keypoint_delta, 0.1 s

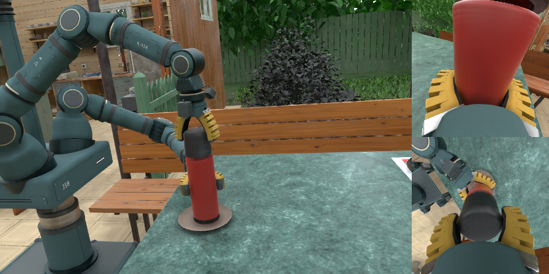R -50 246 847, 1 100 0, 90 -1 -43, 66. L -49 389 840, 16 4 -99, -99 1 -16, 69. Camera 496, -3 28 96, 99 10 0

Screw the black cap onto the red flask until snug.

R501510499509499496489499505 L501500501509500501490500498
